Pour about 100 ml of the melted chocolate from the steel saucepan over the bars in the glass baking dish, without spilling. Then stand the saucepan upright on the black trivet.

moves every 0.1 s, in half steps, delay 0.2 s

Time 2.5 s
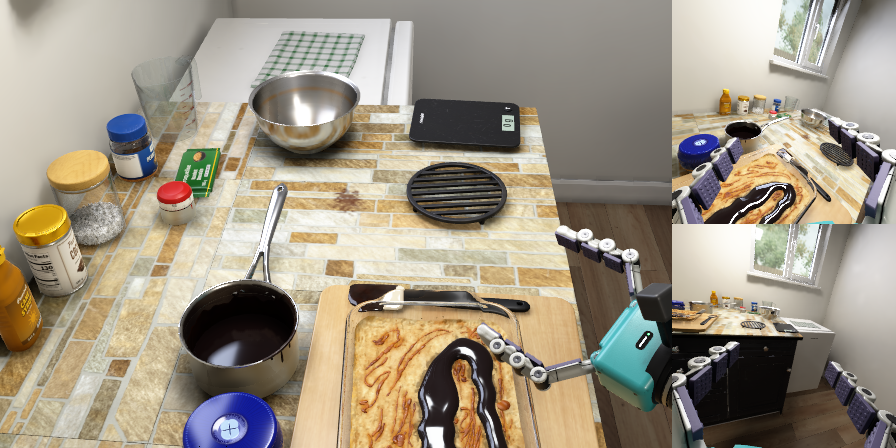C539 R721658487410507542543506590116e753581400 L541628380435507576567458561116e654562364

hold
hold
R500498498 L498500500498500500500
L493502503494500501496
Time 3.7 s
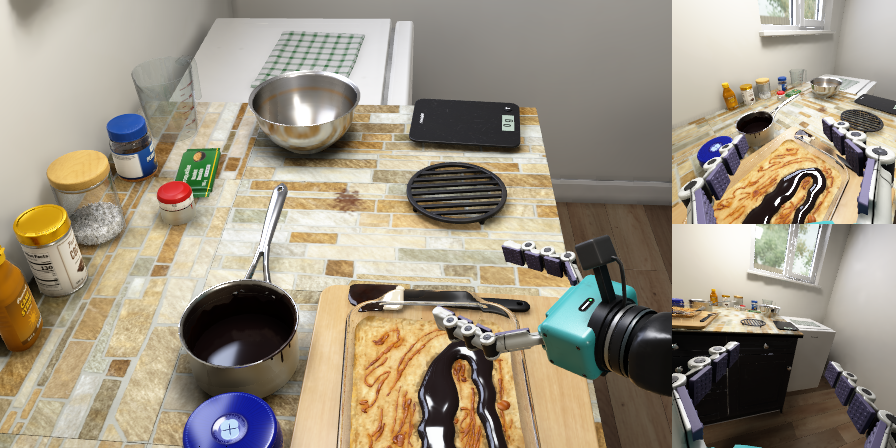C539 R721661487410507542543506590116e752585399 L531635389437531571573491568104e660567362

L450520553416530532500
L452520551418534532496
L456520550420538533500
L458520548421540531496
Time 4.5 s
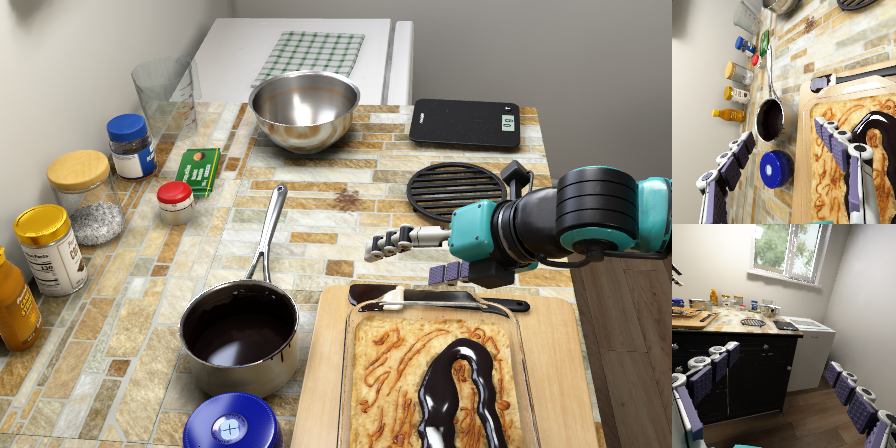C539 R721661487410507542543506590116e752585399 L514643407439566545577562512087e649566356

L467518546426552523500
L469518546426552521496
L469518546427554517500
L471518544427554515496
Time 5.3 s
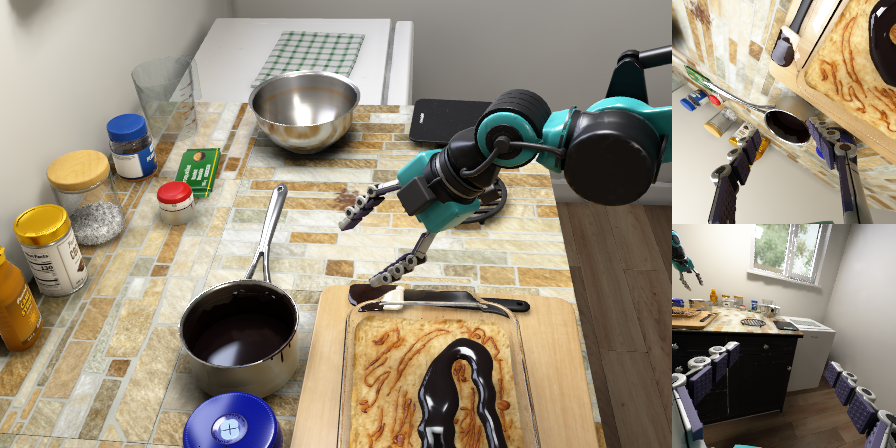C539 R721661487410507542543506590116e752585399 L504650421441578519544552427070e629566364

L475516543422550505500
L475516545420548504496
L475516545419546502500
L475516545419542502500
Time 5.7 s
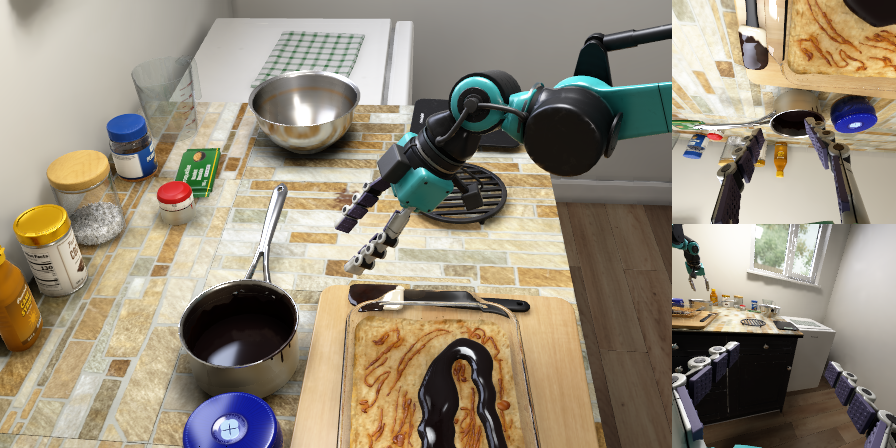C539 R721661487410507542543506590116e752585399 L499653429440580503516516403062e620569373

L475516545417540502500
L475516545415536502500
L475516547413532501500
L475516547411528501500
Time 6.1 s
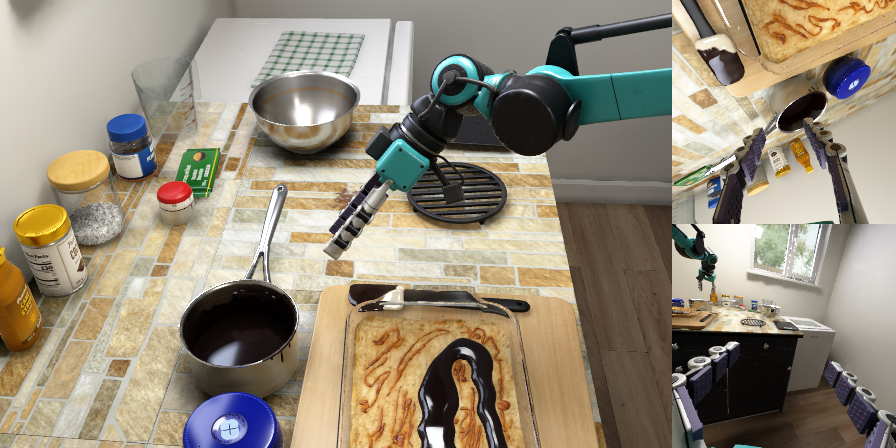C539 R721661487410507542543506590116e752585399 L494657437437575480488465407058e610575384

L475516549411522503500
L475518549413518503500
L469528546419512504500
L464542539431510504500
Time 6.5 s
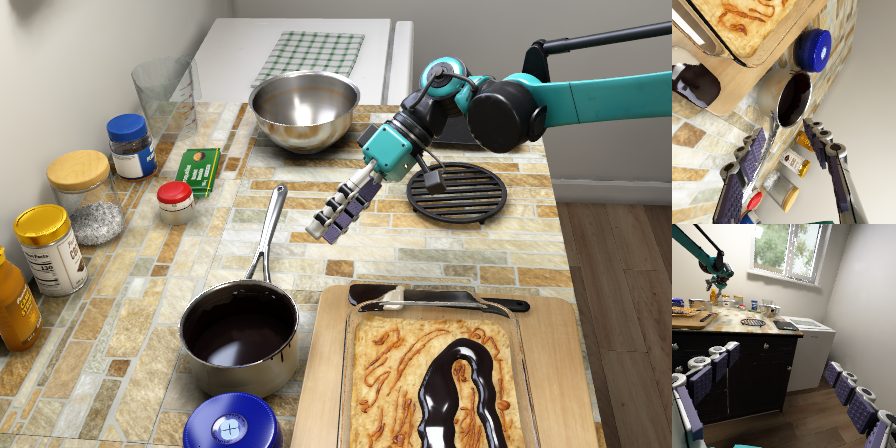C539 R721661487410507542543506590116e752585399 L490660445431559457474425438058e602587400

L458556526451506505500
L458562512471504504500
L467548501
L480530497
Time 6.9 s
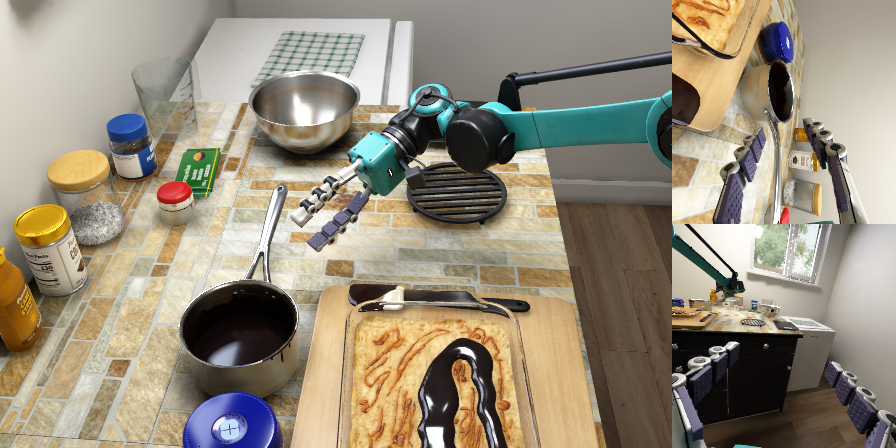C539 R721661487410507542543506590116e752585399 L485665452427538443473408472058e594605414

hold
L500502498500500500500
hold
hold
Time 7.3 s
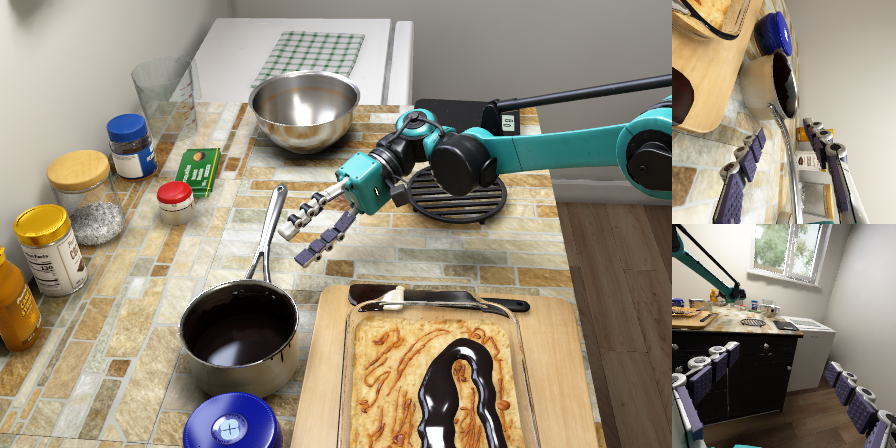C539 R721661487410507542543506590116e752585399 L479674453426532441474405481058e590613417

L500496498
hold
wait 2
L503492496
hold
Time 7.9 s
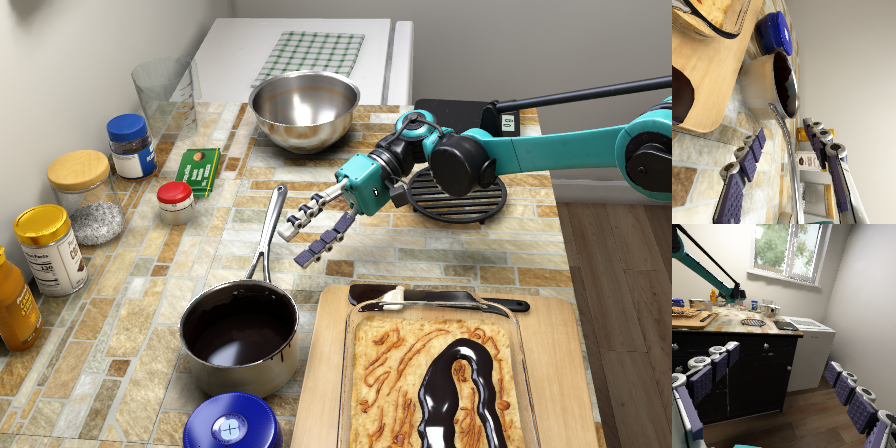C539 R721661487410507542543506590116e752585399 L479674453426532440474405481058e590613417

L503490496
hold
hold
hold
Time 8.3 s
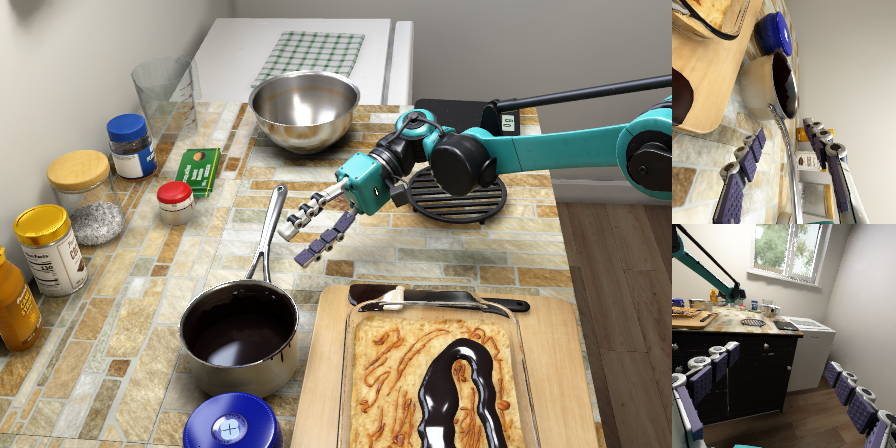C539 R721661487410507542543506590116e752585399 L479673452426532440474405481058e590613417

L496498497
L486500498
L460508498
L433516500502502500500
L413522499
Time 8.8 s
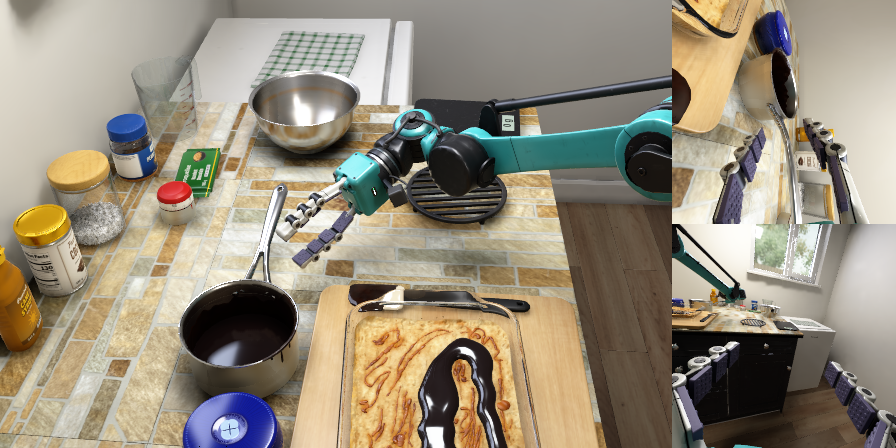C539 R721661487410507542543506590116e752585399 L478674452426532440474405481058e589613417

L410522497
L420518494502502502500
L434514492
L456508494
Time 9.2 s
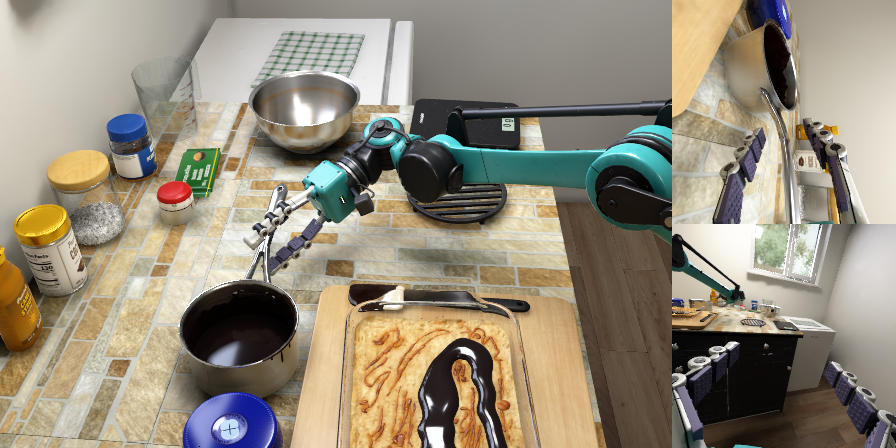C539 R721661487410507542543506590116e752585399 L465678453426533441474406481058e583624418

L473504494
L488500496
hold
hold
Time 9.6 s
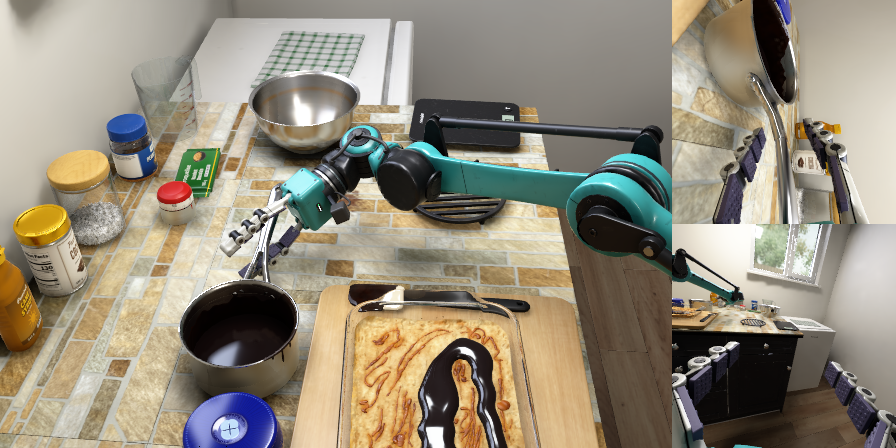C539 R721661487410507542543506590116e752585399 L457680452426532441474405480058e579633417

L500496498500500500460
L502496498500500500460
L502496498500500500460
L502496498500500500460
L502494498500500500464
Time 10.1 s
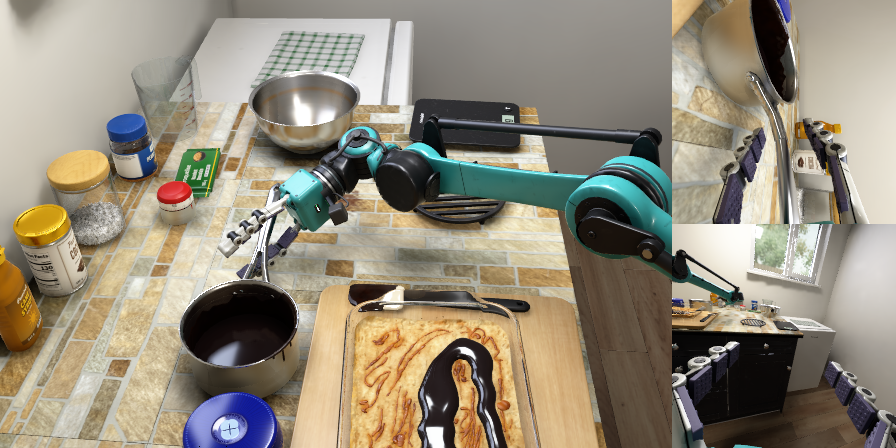C539 R721661487410507542543506590116e752585399 L457680452426532442474405480055e579634417

hold
hold
hold
hold
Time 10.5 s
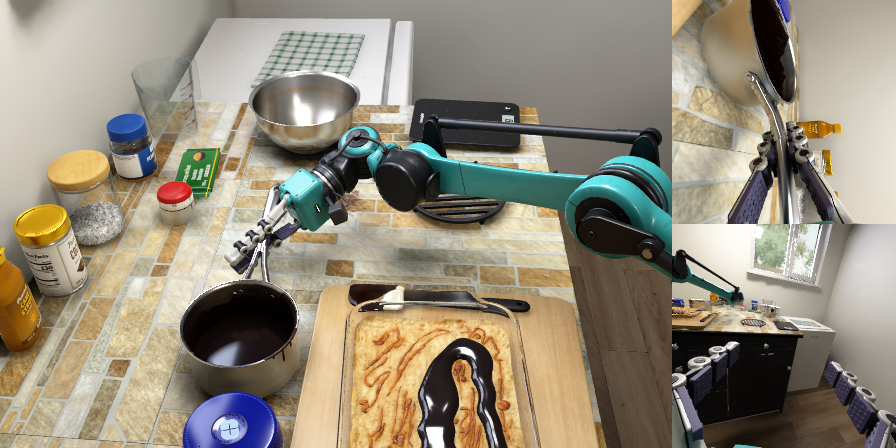C539 R721661487410507542543506590116e752585399 L457680452425532442474405481009e579634417

hold
hold
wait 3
L504494499
L505488497
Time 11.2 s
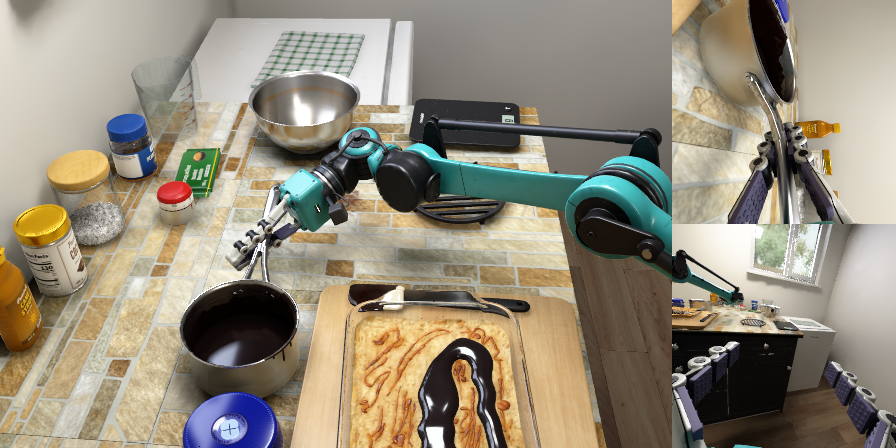C539 R721661487410507542543506590116e752585399 L457680452425531442474405482007e579634417

L505470497
L507448497
L515418494
L524392489
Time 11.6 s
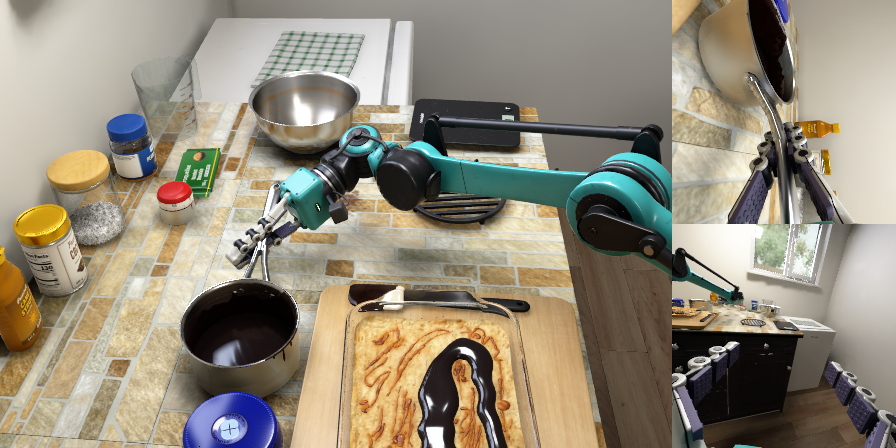C539 R721661487410507542543506590116e752585399 L457678452425533442474405480007e579633417

L534378487
L534380487
L528406490
L517438492
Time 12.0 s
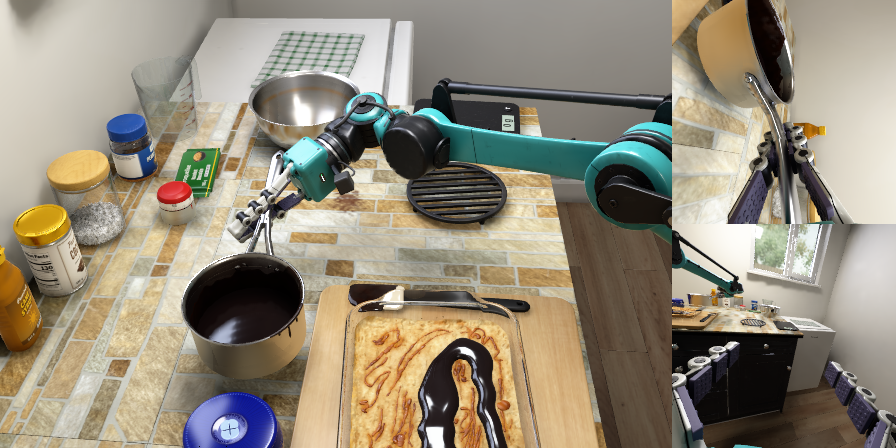C539 R721661487410507542543506590116e752585399 L460663451426534443474406478007e582621415

hold
L505484495
hold
hold
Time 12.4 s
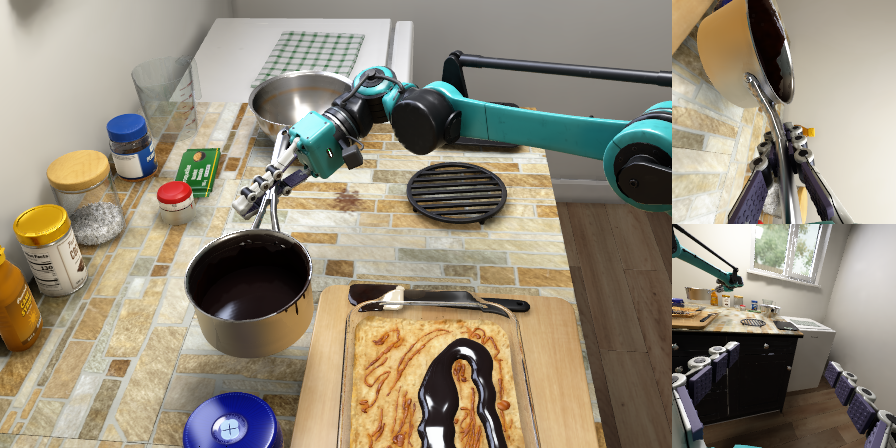C539 R721661487410507542543506590116e752585399 L463654450426534442474406478007e585613413

L505492497494500501500
L504492499492500501500
hold
L502492498492500499500
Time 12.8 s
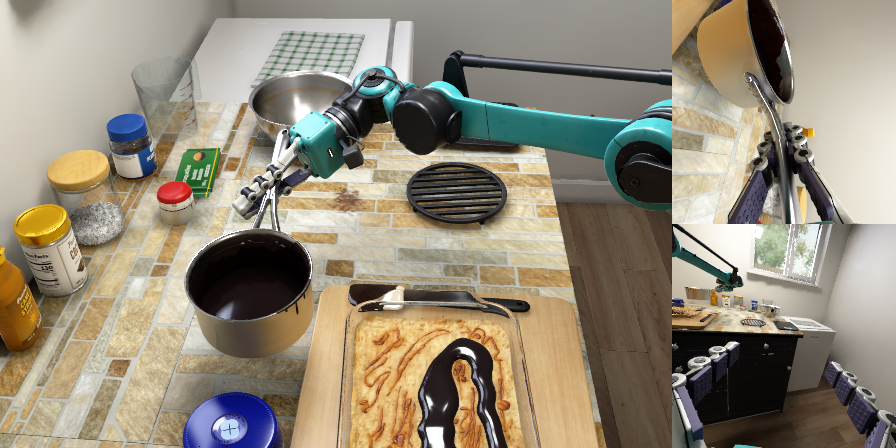C539 R721661487410507542543506590116e752585399 L463654450425533442475406478007e585613413

hold
L503492496
hold
hold
hold
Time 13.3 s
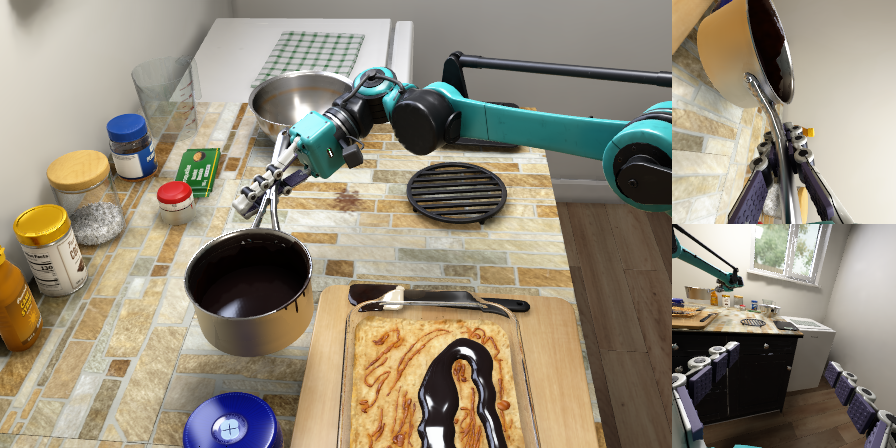C539 R721661487410507542543506590116e752585399 L463654450426533442474406480007e585613413

hold
L503490496
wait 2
L507492493492500499500
L514492490492502497500
L534488477491504491500
L558484460492508483500
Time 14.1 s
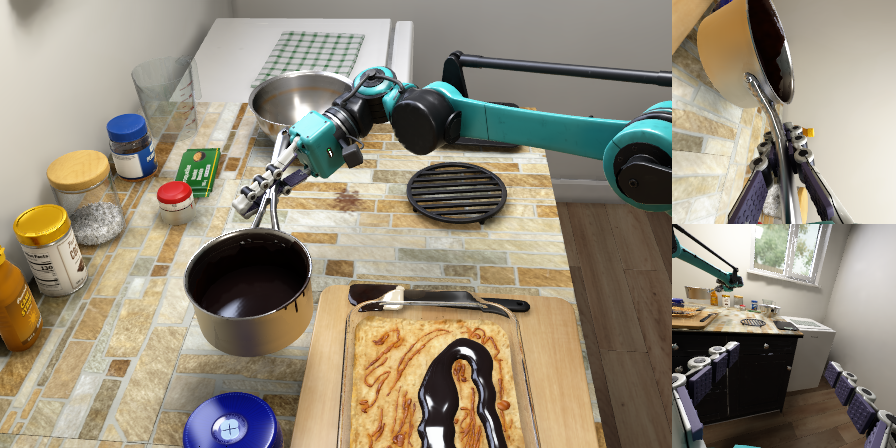C539 R721661487410507542543506590116e752585399 L463654450426533442474406480007e585613413

L588478440490510472500
L608476425489514464500
L618476416488516460500
L620478413486518459500
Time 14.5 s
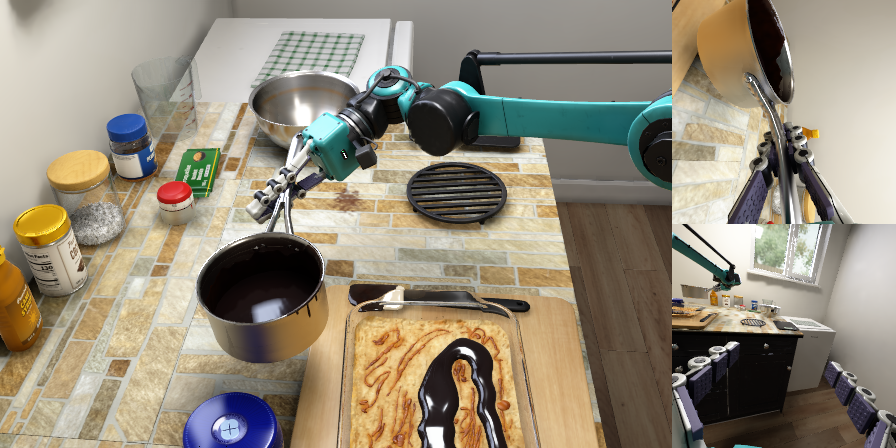C539 R721661487410507542543506590116e752585399 L470653445426537444466407483007e591601408

L620482411482520459500
L620482411480522459500
L618484410478522458500
L614486412478524458500
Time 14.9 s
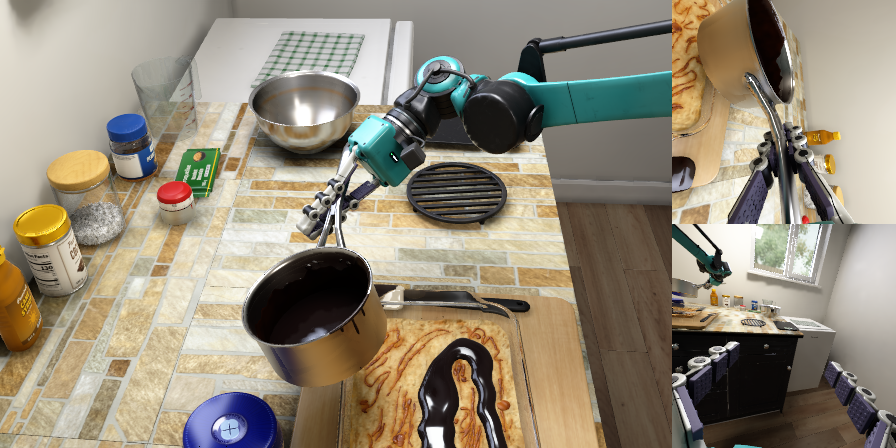C539 R721661487410507542543506590116e752585399 L489650432430550450446416492007e604582394

L608488413476524460500
L603490416473526462500
L597492419471526463500
L590494424469528465500
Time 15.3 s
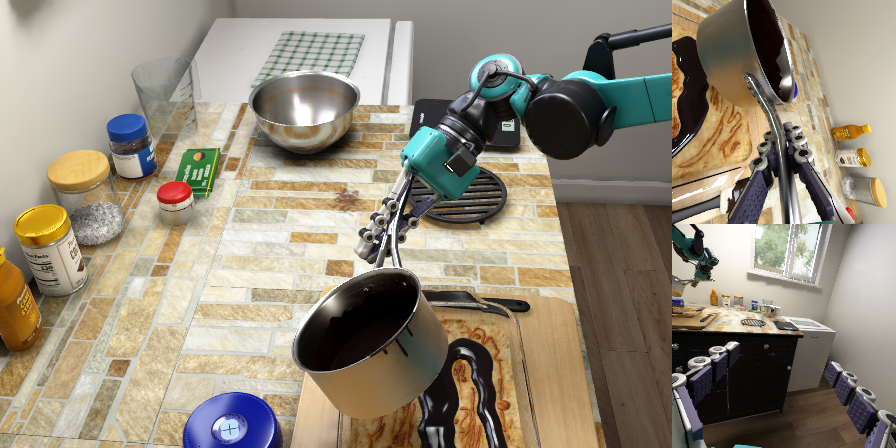C539 R721661487410507542543506590116e752585399 L507649418435561454429431508007e619571379

L584496427469528467500
L577498431466528469500
L568500435466528471500
L561502440466530471500
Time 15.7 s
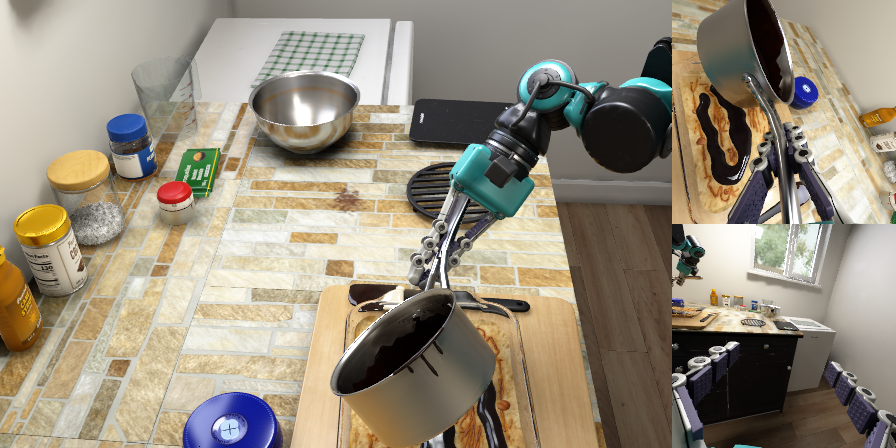C539 R721661487410507542543506590116e752585399 L522649406441567456420448529007e631567368

L555504445466530473500
L550506449463532474500
L544508452463532478500
L539510457463532478500
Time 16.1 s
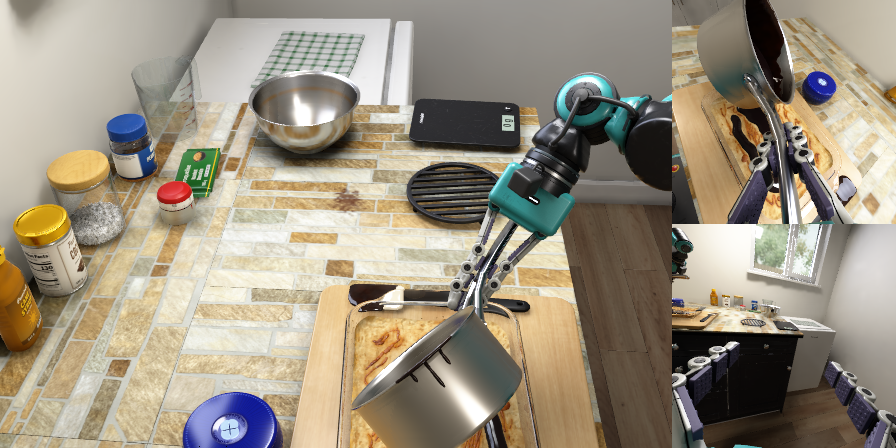C539 R721661487410507542543506590116e752585399 L532650396444570455419468550008e639565360

L530510464464532481500
L525512467464532483500
L518510472466528485500
L516508476471524488500
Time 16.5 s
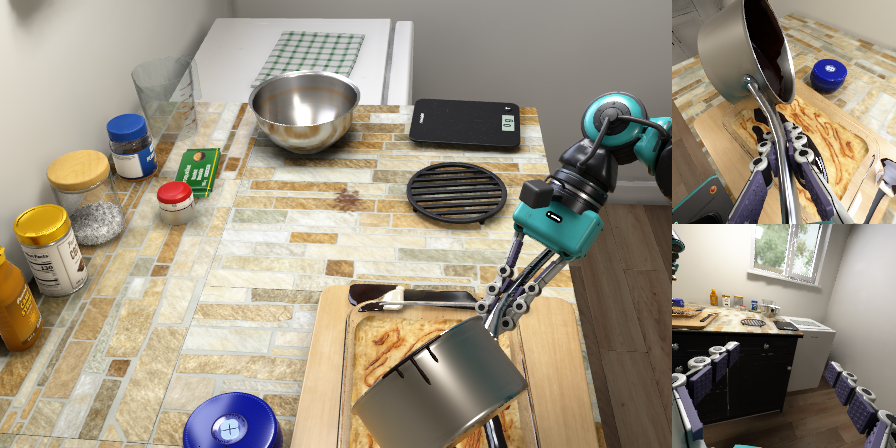C539 R721661487410507542543506590116e752585399 L538653389445569453428489569008e644565356

L511504483479516493500
L508500489486510498500
hold
hold
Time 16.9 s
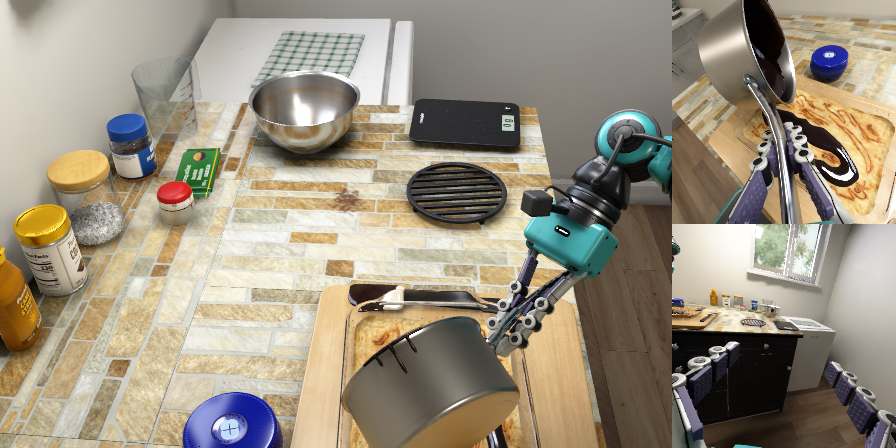C539 R721661487410507542543506590116e752585399 L540655386444567452438504578008e645566354

hold
L502492498495500505500
hold
hold
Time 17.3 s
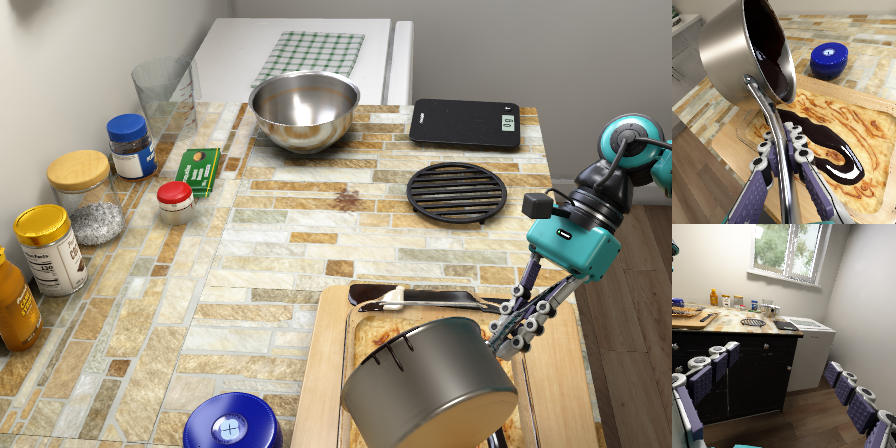C539 R721661487410507542543506590116e752585399 L541656385443567452441508580008e645566354

L502494498497500506500
hold
hold
L501494496495500505500
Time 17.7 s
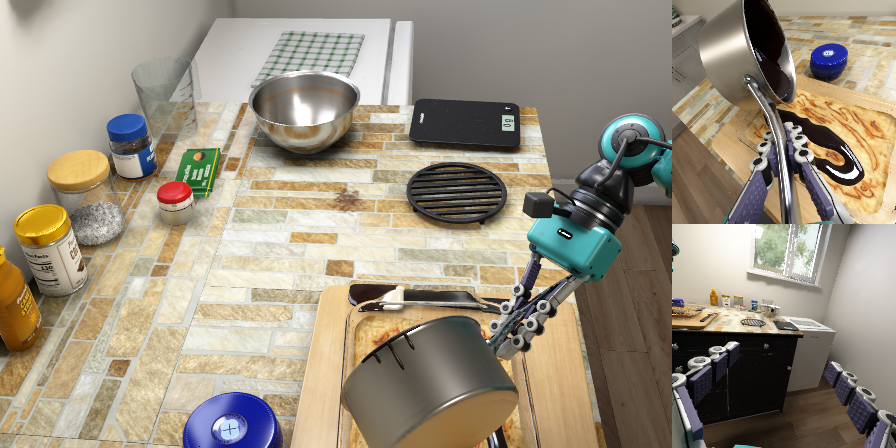C539 R721661487410507542543506590116e752585399 L541656385443566452441507580008e645566354

hold
hold
L502492498
hold
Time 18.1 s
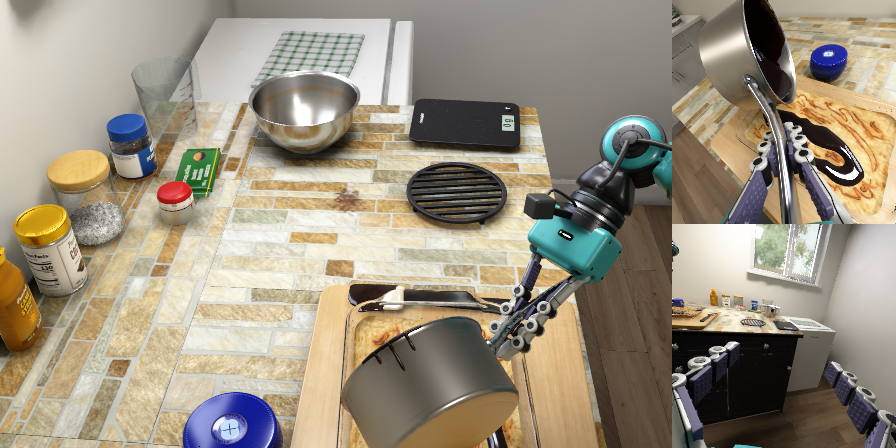C539 R721661487410507542543506590116e752585399 L541656385442566452440506580008e646566354

hold
hold
hold
hold
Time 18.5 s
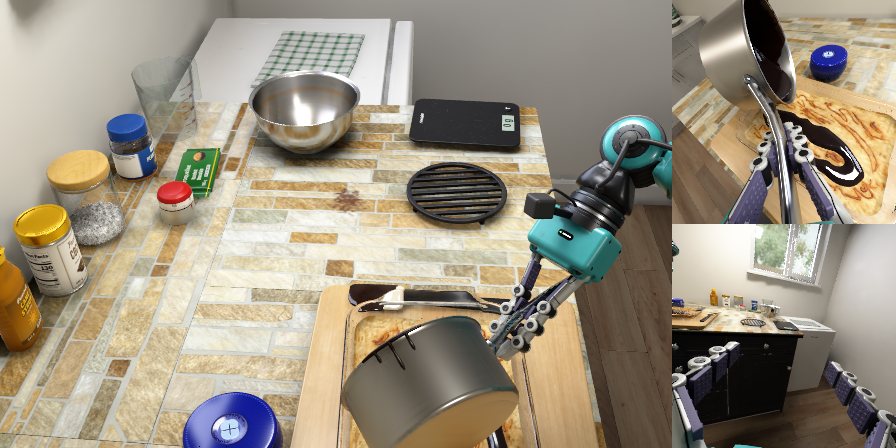C539 R721661487410507542543506590116e752585399 L541656385442566452440506580008e646566354

hold
hold
hold
L502494498494502501500
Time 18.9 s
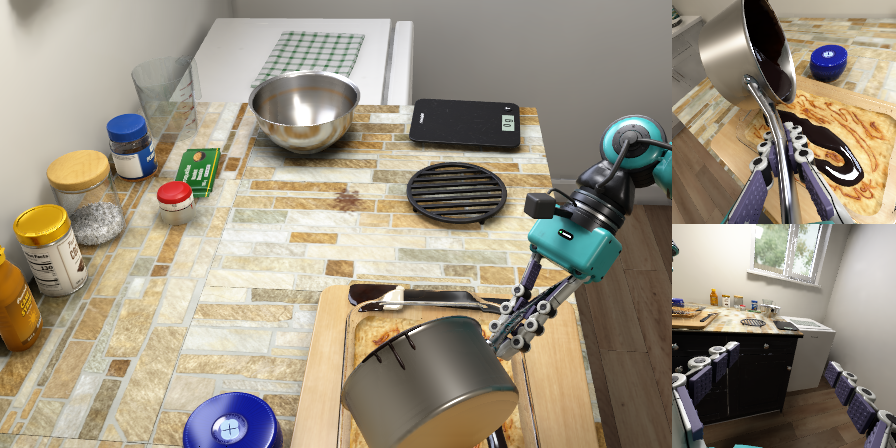C539 R721661487410507542543506590116e752585399 L541656385442566452441506580008e646566354

L502496498492504499500
L504498499487508494500
L504500499481510489500
L506502499478512485500
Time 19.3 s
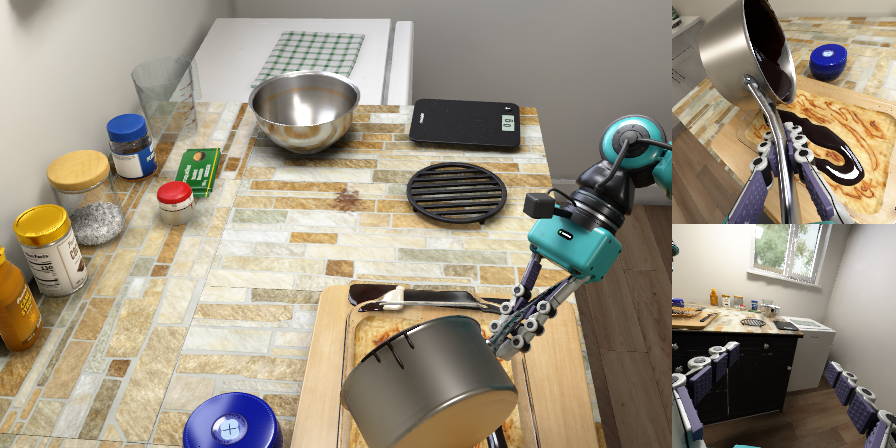C539 R721661487410507542543506590116e752585399 L541656385442566452441507580008e645566354

L506504499476514482500
L506504501478514485500
L506502503480514487500
L505498507481510493500
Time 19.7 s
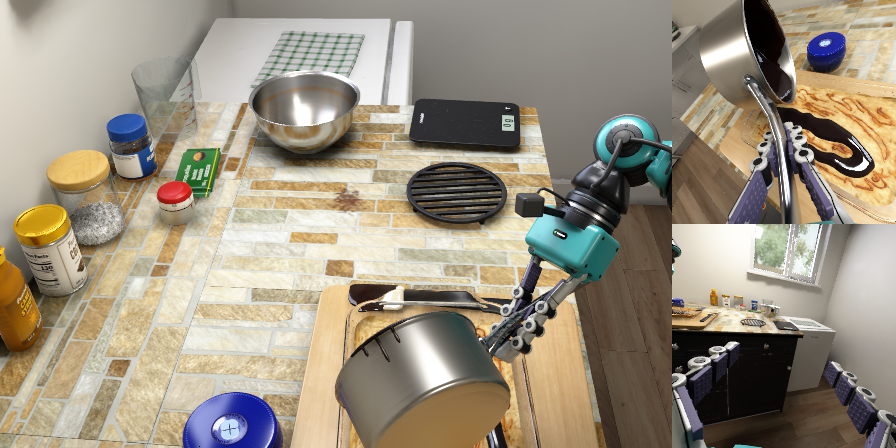C539 R721661487410507542543506590116e752585399 L542657386446567450448520583008e644565356

L504496511484508498500
L504494513486506500500
L504494513488506500500
L504494513490506501500
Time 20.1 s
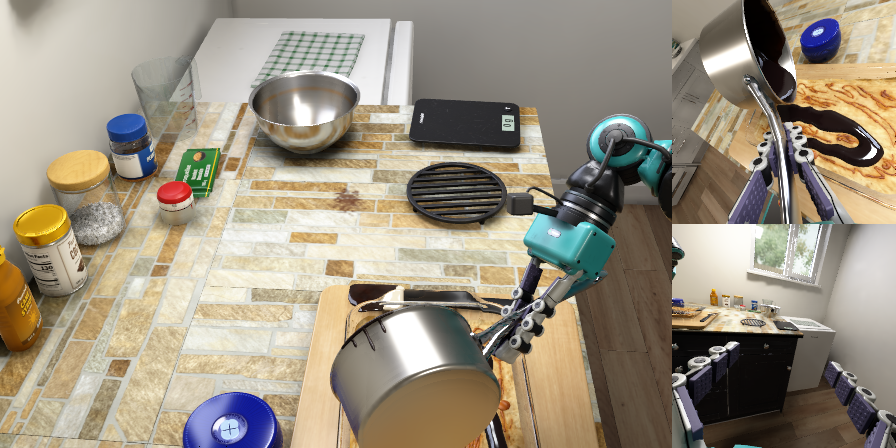C539 R721661487410507542543506590116e752585399 L542658387447567447456531584008e641565358

L502494512490506502500
L502494512490506502500
L504494513487506504500
L504494515488506502500
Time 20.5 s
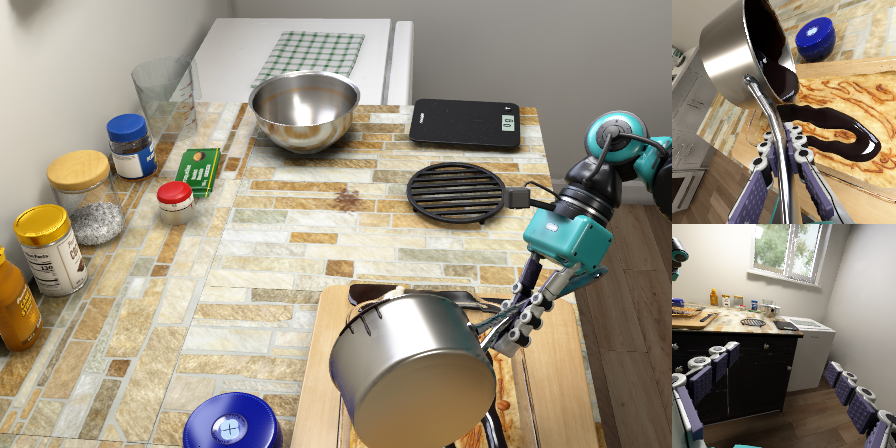C539 R721661487410507542543506590116e752585399 L542659389447566446459536584008e639565360

L504494515488506502500
L504494515490506502500
L504494513490506502500
L504494513489506504500
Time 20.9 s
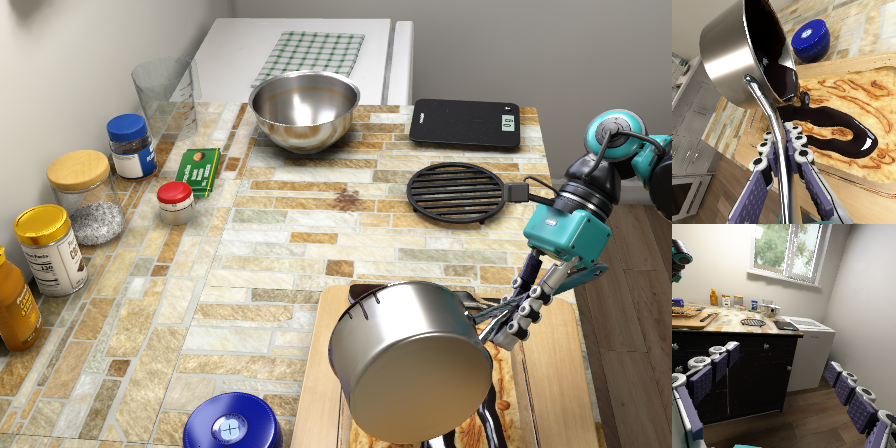C539 R721661487410507542543506590116e752585399 L543659392446563445463541583008e637566362

L504494513488506502500
L504494515488506502500
L504494515488506502500
L504494513489504504500
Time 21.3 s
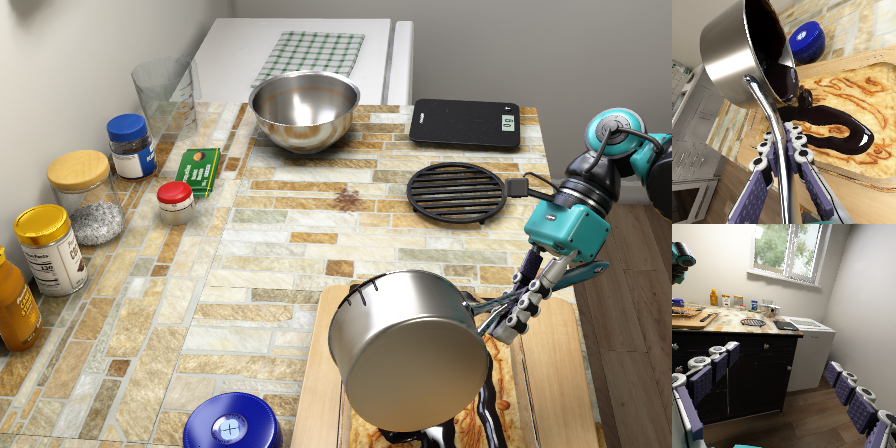C539 R721661487410507542543506590116e752585399 L543659394444561444466545583007e636566364

L504494513489504504500
L504496513490506502500
L504496513490506502500
L504496513490506502500
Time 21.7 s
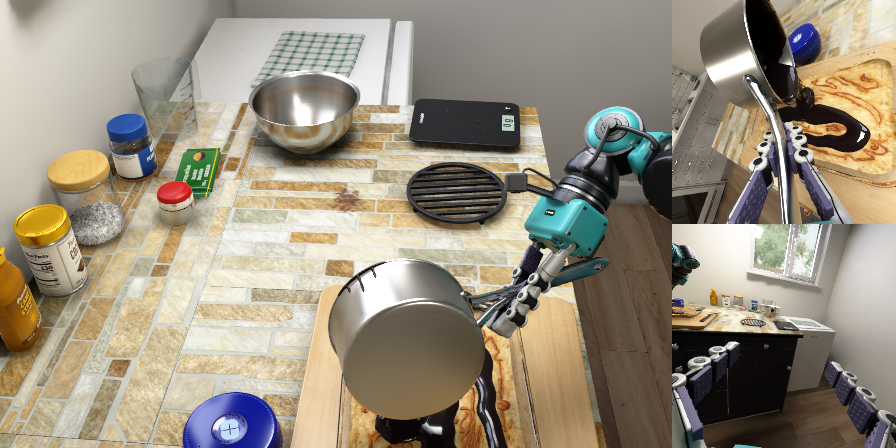C539 R721661487410507542543506590116e752585399 L543659397443558442469549581007e634566367

L504494513487506504500
L504494513487506504500
L504496513489506504500
L504496513490506502500
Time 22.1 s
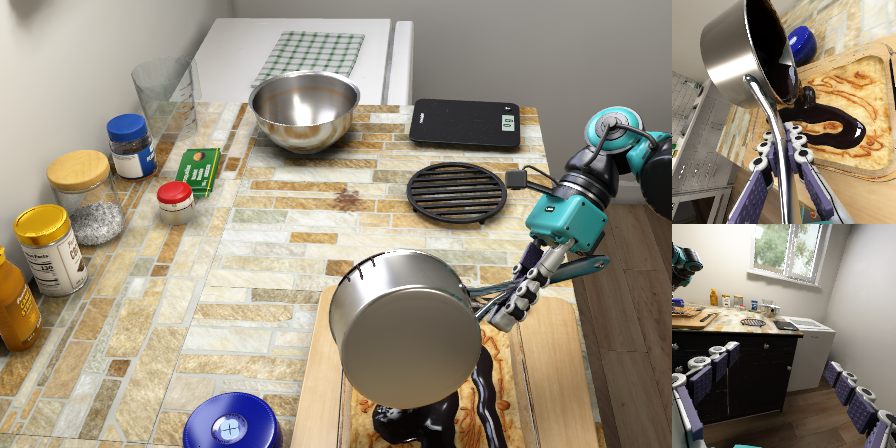C539 R721661487410507542543506590116e752585399 L544659399442556441472554580007e632567369

L504496513490504502500
L505494509
L503494507493502505500
hold
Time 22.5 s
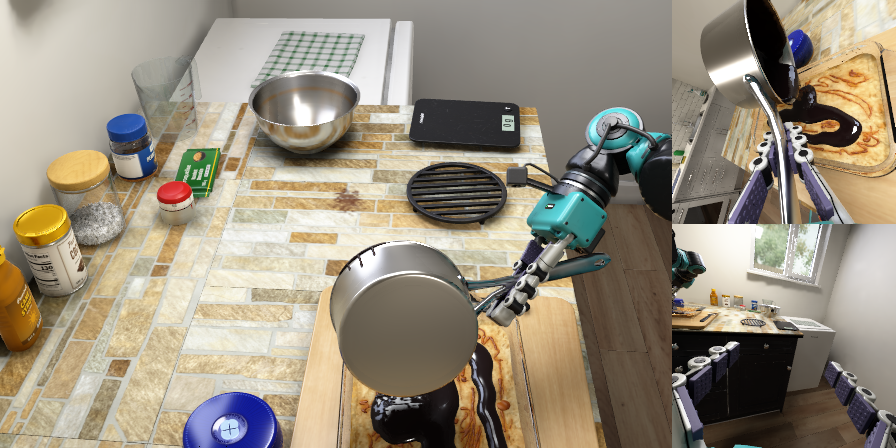C539 R721661487410507542543506590116e752585399 L544660402440553441475558577007e631567372

hold
hold
hold
hold
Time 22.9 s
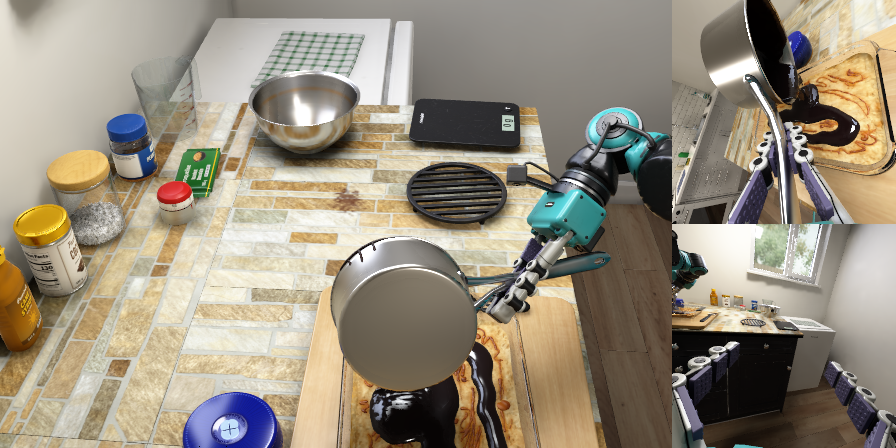C539 R721661487410507542543506590116e752585399 L544660403439552440476560576007e630567373

hold
L500494498
hold
hold
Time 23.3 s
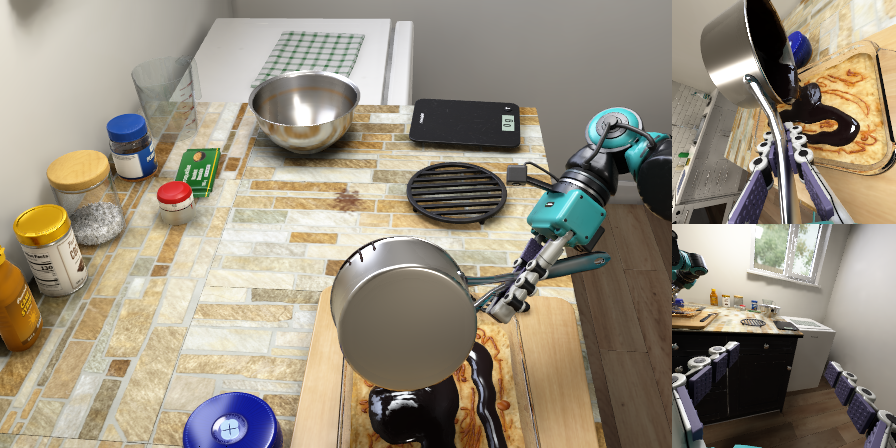C539 R721661487410507542543506590116e752585399 L544660403439552440476560576007e630567373

hold
hold
hold
hold
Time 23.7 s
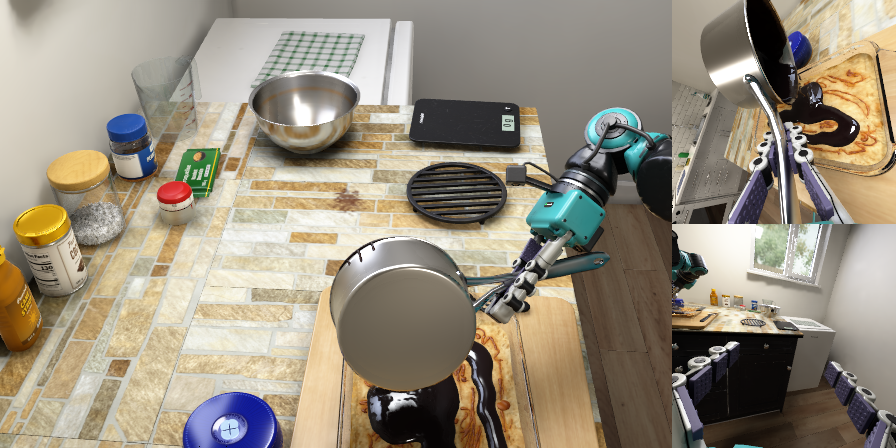C539 R721661487410507542543506590116e752585399 L544660403439552440476560576007e630567373

hold
hold
hold
hold
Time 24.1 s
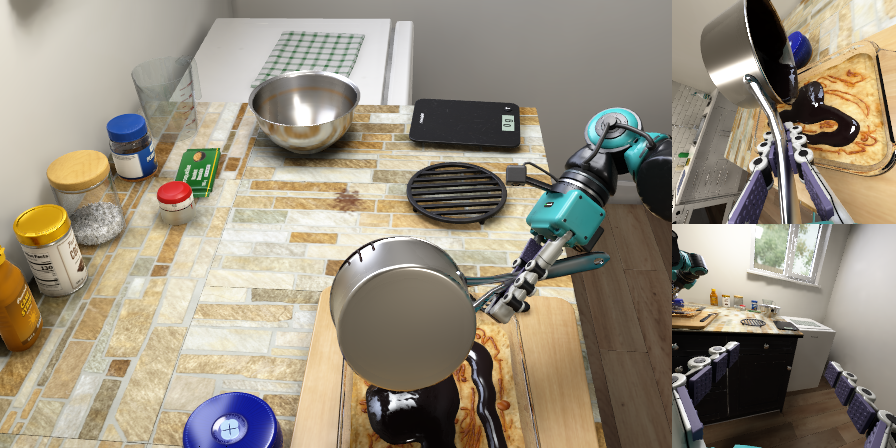C539 R721661487410507542543506590116e752585399 L544660403439552440476560576007e630567373

hold
hold
hold
hold
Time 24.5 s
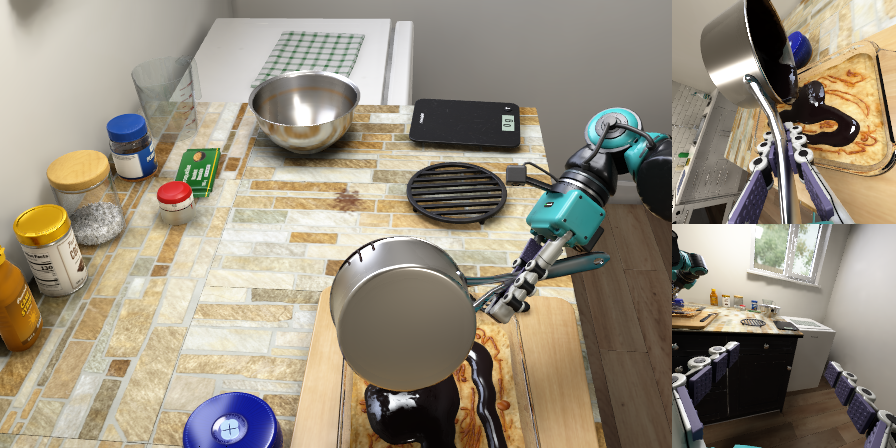C539 R721661487410507542543506590116e752585399 L544660403439552440476560576007e630567373

hold
hold
hold
hold
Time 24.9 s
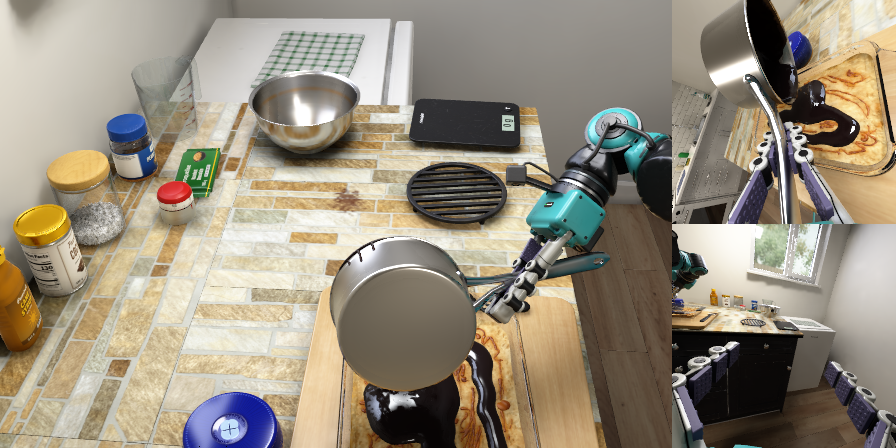C539 R721661487410507542543506590116e752585399 L544660403439552440476560576007e630567373

hold
hold
hold
hold
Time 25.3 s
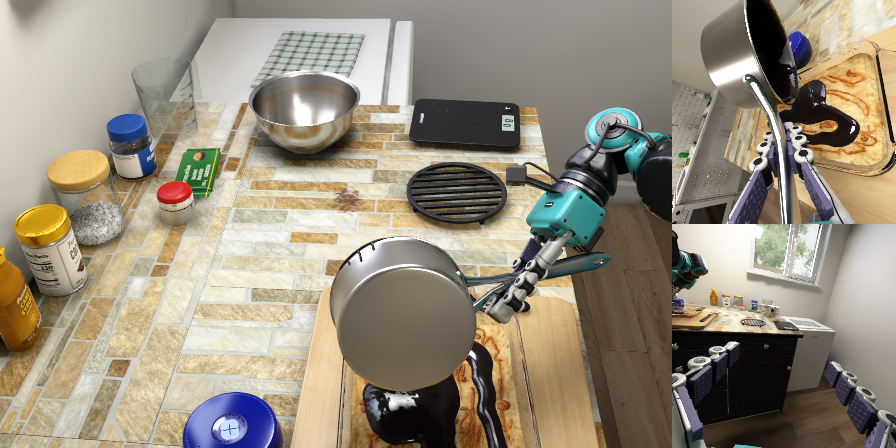C539 R721661487410507542543506590116e752585399 L544660403439552440476560576007e630567373

hold
hold
hold
hold
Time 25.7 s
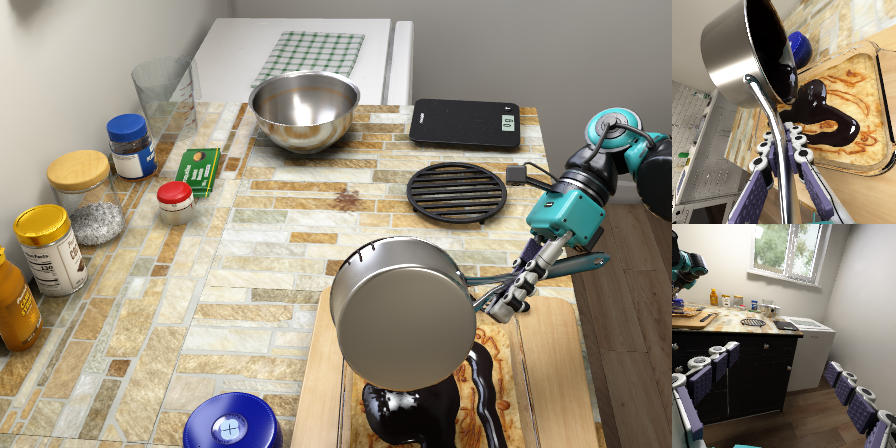C539 R721661487410507542543506590116e752585399 L544660403439552440476560576007e630567373

hold
hold
hold
hold
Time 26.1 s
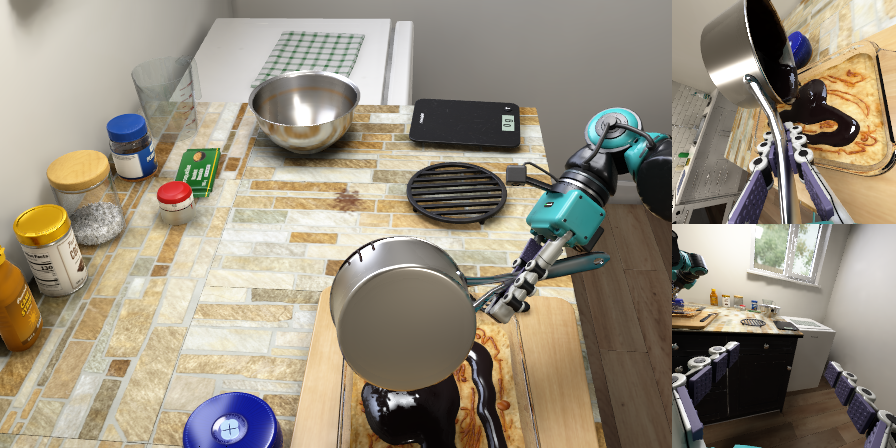C539 R721661487410507542543506590116e752585399 L544660403439552440476560576007e630567373

hold
L502494498
L502494500
L503494505497502506500
